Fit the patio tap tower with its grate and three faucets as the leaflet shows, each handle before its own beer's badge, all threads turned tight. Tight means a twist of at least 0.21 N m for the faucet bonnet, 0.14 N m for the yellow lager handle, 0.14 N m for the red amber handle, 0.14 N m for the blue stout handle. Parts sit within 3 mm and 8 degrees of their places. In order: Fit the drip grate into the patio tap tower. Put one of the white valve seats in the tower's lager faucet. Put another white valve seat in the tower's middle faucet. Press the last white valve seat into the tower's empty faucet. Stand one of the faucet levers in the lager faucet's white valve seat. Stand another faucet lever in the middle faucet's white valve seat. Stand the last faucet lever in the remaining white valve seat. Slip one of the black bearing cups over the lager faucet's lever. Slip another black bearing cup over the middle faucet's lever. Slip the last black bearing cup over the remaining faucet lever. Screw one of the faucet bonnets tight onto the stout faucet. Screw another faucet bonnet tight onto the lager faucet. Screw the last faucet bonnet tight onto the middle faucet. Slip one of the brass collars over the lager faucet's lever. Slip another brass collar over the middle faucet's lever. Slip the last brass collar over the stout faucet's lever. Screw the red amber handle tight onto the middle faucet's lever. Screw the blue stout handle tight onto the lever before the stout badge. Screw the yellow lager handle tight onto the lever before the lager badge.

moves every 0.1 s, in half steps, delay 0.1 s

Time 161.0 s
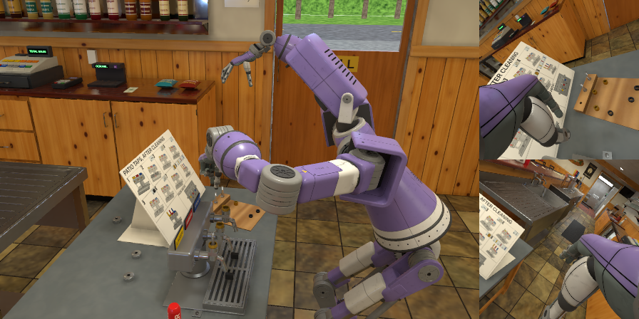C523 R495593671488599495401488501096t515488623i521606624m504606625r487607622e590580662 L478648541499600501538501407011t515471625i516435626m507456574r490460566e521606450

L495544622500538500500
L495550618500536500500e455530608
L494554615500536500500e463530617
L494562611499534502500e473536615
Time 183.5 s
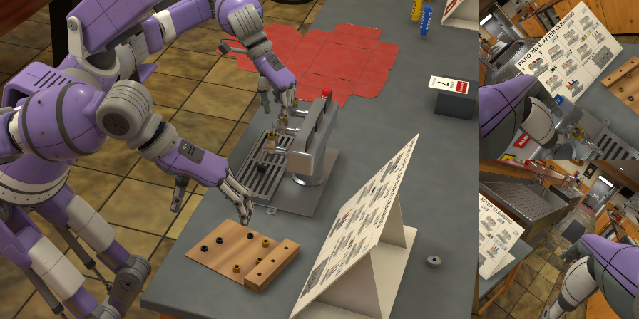C534 R498696508513599504598488484096t515488623i521606624m504606625r487607622e405683531 L528742663502600499421502561013t515473624i515433626m506456573r490460566e489709751

Lt500529501i500471500m500500501
Lt501532498i501470497
Lt501524496i501480496
hold
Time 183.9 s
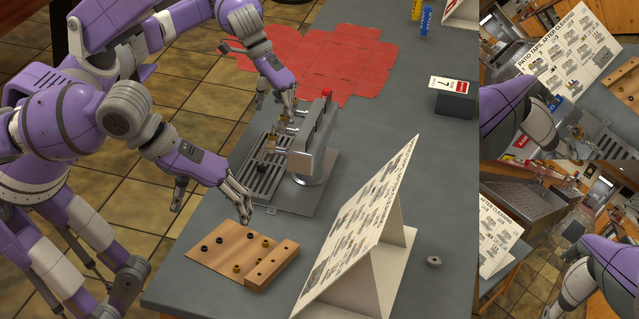C534 R498696508513599504598488484096t515488623i521606624m504606625r487607622e405683531 L528742663502600499421502561061t515504625i515400626m506456574r490460566e489709751

hold
hold
hold
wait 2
L496508482500486500500t500490501i500504501
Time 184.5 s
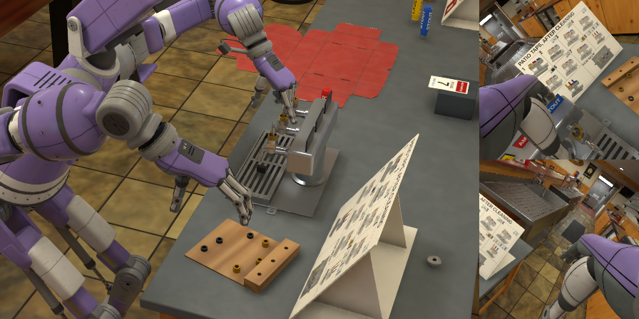C534 R498696508513599504598488484096t515488623i521606624m504606625r487607622e405683531 L528742663502600499421502561072t515512623i515395624m506456574r490460566e489709751

L492516465499472497500t500485501i500510501
L488530451499462497500t500484498i500512501e547488447
L487538448499458497500t500487491i500509499e553490436
L487544448499458497500t501487483i500510490e556494423
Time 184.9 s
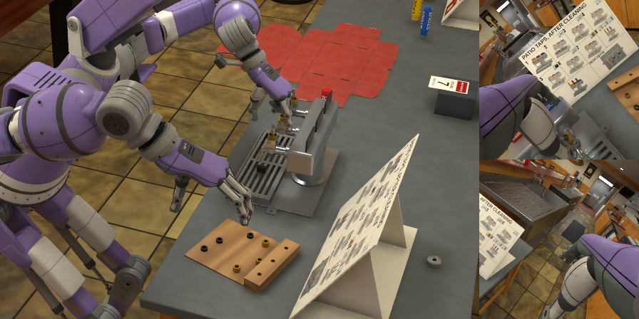C534 R498696508513599504598488484096t515488623i521606624m504606625r487607622e405683531 L526747656503600499410503544049t515496623i515408626m506456574r490460566e495708745

L487548448499458496500t500491486i500512484
L489548449499460496500t501489491i501510484
L489548449499460496500t500489497i501509491
L488550451499460497500t501491499i501510497
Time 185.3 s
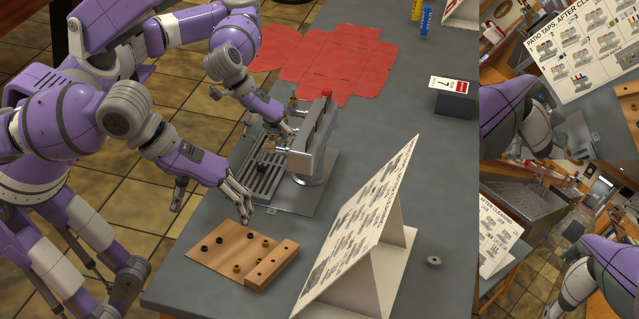C534 R498696508513599504598488484096t515488623i521606624m504606625r487607622e405683531 L524756646506600500402506517027t516481607i516422609m506456574r490460566e506708728

L486552450499460497500t500498500i500505500e534520395
L486550450499460497500i501505500e525504396
L486550450499462496500i501504500e515490388
L488550451501462496500t500499500e508486390
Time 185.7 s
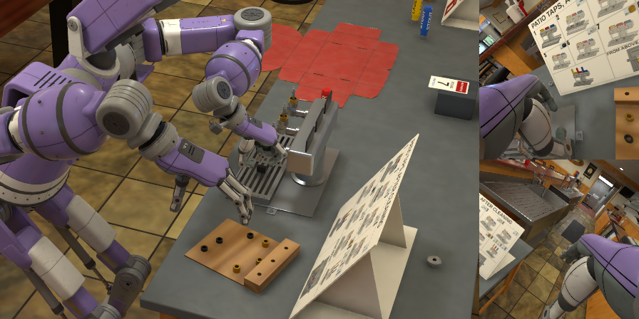C534 R498696508513599504598488484096t515488623i521606624m504606625r487607622e405683531 L522766636508600501401508488019t517477607i517430608m506456574r490460566e513711707

L489552454501462496500t501496500e501484394
L489552454501462498500t500498499i500502499m500500499r500500499e492490393
L490550456501464498500t500499500i499500500m500500501r500500501e489506407
L488556457501464498500i500501500m500501500r501500500e487534412
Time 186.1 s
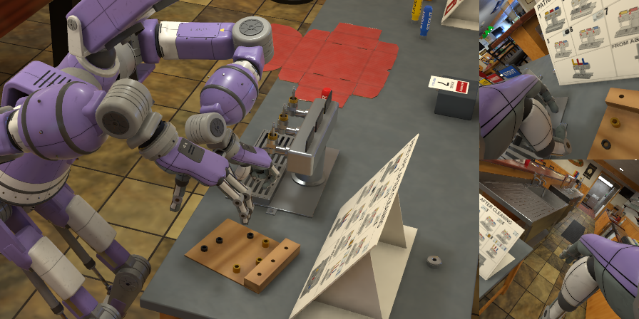C534 R498696508513599503598488484096t515488623i521606624m504606625r487607622e405683531 L519777626509599504408510462014t517474606i518434607m506456574r490460566e514708685

L490552458499468496500t500499500i500499500m500500501r500500501
L492552465501472496500
L493546472501478498500i500499500
L495528485
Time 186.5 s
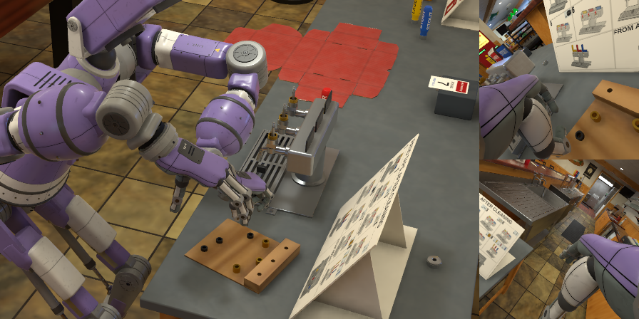C534 R498696508513599504598488484096t515488623i521606624m504606625r487607622e405683531 L517788618510599508419512443014t517473606i517433607m506456575r490460566e511716669

L498510495
hold
L500500500500500500500
hold
L500502500
L502516501
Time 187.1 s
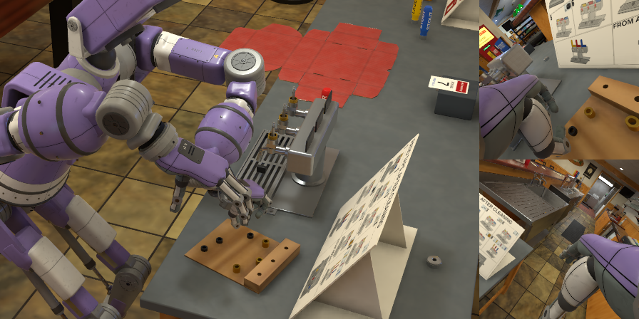C534 R498696508513599504598488484096t515488623i521606624m504606625r487607622e405683531 L517790617510599508420512441014t517473606i518433607m506456575r490460567e510720666

L503534499
L503544499498500499500
L502546501
L502538501e496518494
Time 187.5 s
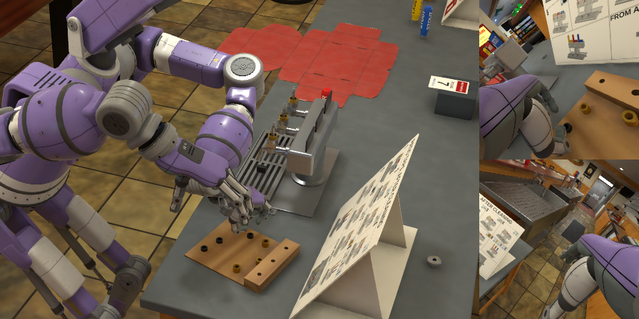C534 R498696508513599504598488484096t515488623i521606624m504606625r487607622e405683531 L517796617510599507420512441014t517473606i518433607m506456575r490460567e509723665

L500528500
hold
hold
L500502500
